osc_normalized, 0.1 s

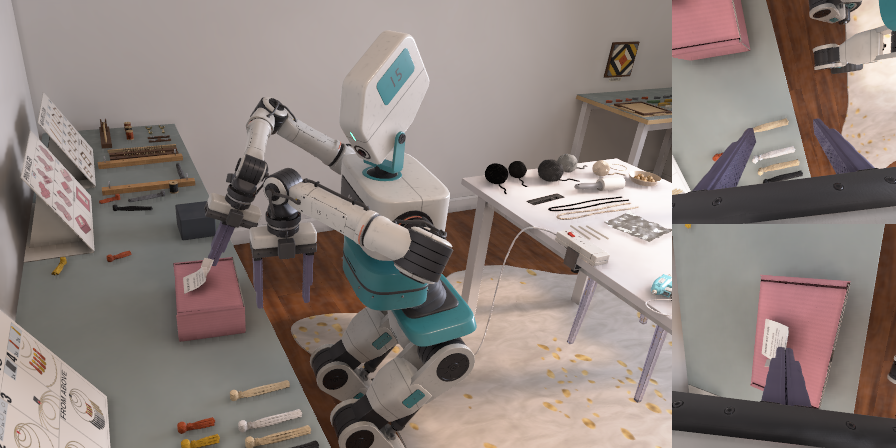R 506 -4 149, 40 0 -92, -92 1 -40, 0. L 381 276 202, 0 0 -100, -100 0 0, 88. Base. Camera 577 1277 907, -26 -85 -46, -96 27 4

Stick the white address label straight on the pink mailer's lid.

[-0.005, 0.003, -0.042, -0.002, 0.089, -0.001, 1.00, 0.000, 0.000, 0.000, 0.000, 0.000, 0.000, -0.38, 0.000, 0.000, 0.000]
